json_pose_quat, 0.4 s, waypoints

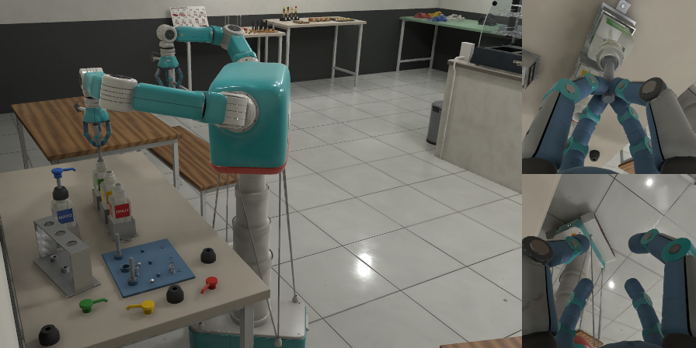R 400 -423 298, -1 0 -100, -93 -36 1, 49, tips 0 -31 123, 31 0 123, 0 31 123, -31 0 123. L 502 147 232, -1 3 -100, 28 -96 -3, 6, tips 0 9 123, 10 0 123, 0 -10 123, -9 0 123. Base. Camera -155 1731 825, 7 -92 -39, -100 -8 2
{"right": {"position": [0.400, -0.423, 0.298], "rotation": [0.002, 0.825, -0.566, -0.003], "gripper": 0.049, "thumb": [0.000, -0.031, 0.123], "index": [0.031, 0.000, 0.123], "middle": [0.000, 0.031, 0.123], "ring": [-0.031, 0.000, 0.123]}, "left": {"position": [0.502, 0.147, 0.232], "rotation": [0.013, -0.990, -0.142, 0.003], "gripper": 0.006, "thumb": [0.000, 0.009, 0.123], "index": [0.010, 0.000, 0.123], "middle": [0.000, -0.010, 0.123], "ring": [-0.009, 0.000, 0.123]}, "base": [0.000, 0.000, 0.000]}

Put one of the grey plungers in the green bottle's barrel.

{"right": {"position": [0.399, -0.423, 0.297]}, "left": {"position": [0.502, 0.148, 0.218], "gripper": 0.000, "thumb": [0.000, 0.001, 0.118], "index": [-0.005, 0.001, 0.114], "middle": [0.001, 0.005, 0.114], "ring": [0.005, 0.001, 0.114]}}
